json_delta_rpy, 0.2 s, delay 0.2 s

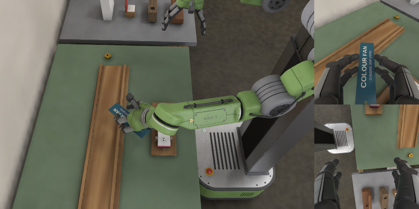R 344 -168 212, 10 9 -99, 99 -5 9, 126, tips 18 -74 147, 18 74 147, -18 74 147, -18 -74 147. L 552 148 85, 50 -47 -73, -69 -73 0, 33, tips 18 25 147, 18 -25 147, -18 -28 147, -18 28 147. Base. Camera 476 651 931, -3 -55 -84, -100 2 3

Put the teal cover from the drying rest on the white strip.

{"left": {"position": {"x": -16.2, "y": 0.0, "z": -1.0}, "rotation": {"roll": 0.0, "pitch": 0.1, "yaw": -8.1}, "middle": {"middle_x": 0.0, "middle_y": 1.3, "middle_z": -0.4}, "ring": {"ring_x": 0.0, "ring_y": -1.0, "ring_z": -0.2}}}
